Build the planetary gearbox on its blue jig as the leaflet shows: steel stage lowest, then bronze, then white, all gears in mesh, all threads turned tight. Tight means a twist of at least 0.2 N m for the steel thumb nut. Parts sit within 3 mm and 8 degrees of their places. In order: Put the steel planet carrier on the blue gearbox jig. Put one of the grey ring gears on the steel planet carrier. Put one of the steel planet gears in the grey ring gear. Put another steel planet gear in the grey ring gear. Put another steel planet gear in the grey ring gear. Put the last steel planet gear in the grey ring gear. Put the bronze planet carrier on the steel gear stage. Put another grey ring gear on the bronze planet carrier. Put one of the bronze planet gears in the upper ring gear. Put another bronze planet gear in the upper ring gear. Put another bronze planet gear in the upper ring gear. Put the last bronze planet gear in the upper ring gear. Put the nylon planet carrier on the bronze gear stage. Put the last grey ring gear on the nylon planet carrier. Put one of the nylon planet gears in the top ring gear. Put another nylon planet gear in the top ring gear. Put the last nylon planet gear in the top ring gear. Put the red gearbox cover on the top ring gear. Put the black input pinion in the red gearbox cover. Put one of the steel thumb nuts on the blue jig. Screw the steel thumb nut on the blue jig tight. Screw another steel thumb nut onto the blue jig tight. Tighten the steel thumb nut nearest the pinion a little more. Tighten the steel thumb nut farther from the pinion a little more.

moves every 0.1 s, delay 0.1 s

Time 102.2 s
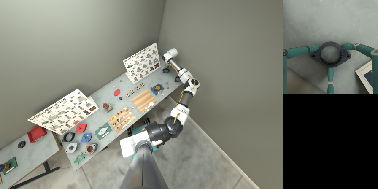C570 R575751420504600503422501562065t500461699i534519699m465520699e597673328

R492468484500491500500e513487493
R490467478500489500500
R487469472500488500500
R485471467500487500500
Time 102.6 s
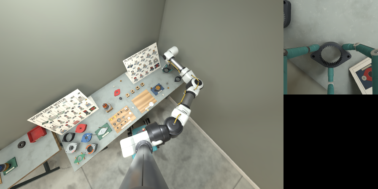C570 R574742417504600504417501555065t500462699i533519699m465520699e601668326

R482474462500486500500
R480475457499485500500
R477477452499483500500
R474478447499482500500
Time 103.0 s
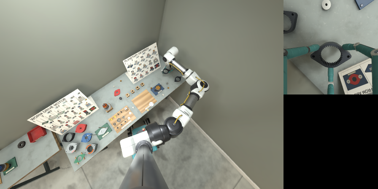C570 R568734406503600505409501542065t500462699i533519699m465520699e608665320

R472480442499481500500i478491495m523488495
R471480439499480500500
R470481437499479500500
R470481436499479501500
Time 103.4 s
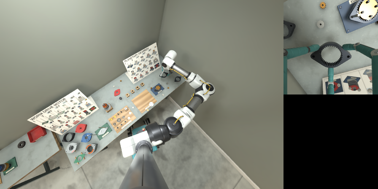C570 R560728389503600505403502523065t500462698i533520699m465520699e615663314

R470482437499479501500
R472485440499480501500
R476492449499483500500
R480499459499486500500
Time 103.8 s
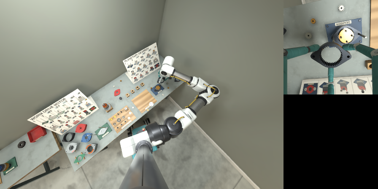C569 R550723370501600505400501500065t500462698i533520699m465521699e620661309

R486506472499491500500
R492510483499494500500
R496508491
R498505496
